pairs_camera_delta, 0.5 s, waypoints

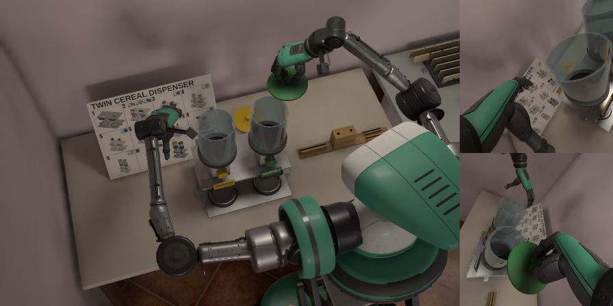R 166 -208 1545, 3 50 86, -99 -13 11, 13, tips 15 33 124, 21 62 125, 5 62 125, -13 57 122, -27 59 109. L -166 -50 1585, 1 51 86, -16 85 -50, 96, tips 15 26 115, 21 -120 115, 4 -120 116, -12 -121 113, -28 -116 93. Base. Camera 2464, -2 -50 -86

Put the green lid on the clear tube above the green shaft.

R: position x=-51 y=+62 z=-13 rotation rx=-0.5 ry=-5.4 rz=-8.9 grip=-13 thumb thumb_x=+1 thumb_y=+10 thumb_z=-3 index index_x=-1 index_y=-7 index_z=-2 middle middle_x=-1 middle_y=-3 middle_z=-1 ring ring_x=+0 ring_y=+1 ring_z=+0 little little_x=+0 little_y=+0 little_z=+0 | L: thumb thumb_x=+0 thumb_y=+0 thumb_z=+0 index index_x=+0 index_y=+0 index_z=+0 middle middle_x=+0 middle_y=+0 middle_z=+0 ring ring_x=+0 ring_y=+0 ring_z=+0 little little_x=+0 little_y=-1 little_z=+0 | base forward=+0 left=+0 turn_left=+0.0
